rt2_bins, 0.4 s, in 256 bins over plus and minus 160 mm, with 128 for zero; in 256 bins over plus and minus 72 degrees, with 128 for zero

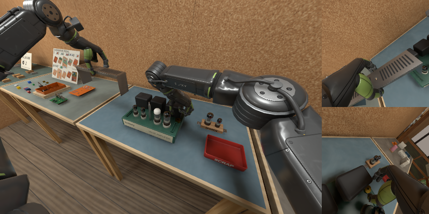R 510 34 117, 1 2 -100, 25 -97 -2, 44, tips 15 17 125, 24 76 126, 6 77 125, -10 40 66, -21 39 60. L 534 429 283, 0 0 -100, -98 18 0, 51, tips 15 -13 125, 24 -79 126, 7 -80 125, -10 -43 56, -22 -41 51. Camera 108 25 445, 78 19 -60, 24 -97 0

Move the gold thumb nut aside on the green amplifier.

0 128 128 111 128 128 129 137 128 128 128 128 128 128 128 128 128 128 128 128 128 128 128 128 128 128 128 128 128 158 128 128 128 128 128 128 128 128 128 128 128 128 128 128 128
